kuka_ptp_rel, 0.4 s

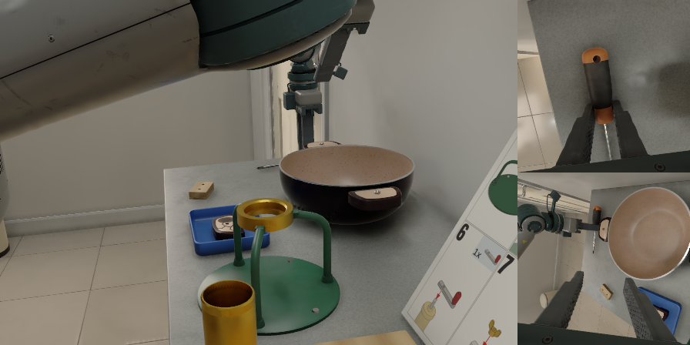R joints 109 30 -87 91 128 -62 59, 620 30 290, 0 70 -71, 0 -71 -70, 60. L joints 110 43 -124 80 -72 72 29, 695 372 15, 2 0 -100, -2 -100 0, 26. Torso joints 618. Base. Camera 378 -755 383, 17 93 -32, 98 -19 -4

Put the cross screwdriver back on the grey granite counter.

L: PTP_REL {A1 -0.10, A2 -0.10, A3 0.02, A4 -0.19, A5 0.03, A6 -0.02, A7 -0.08}
L: GRIP(42.3)
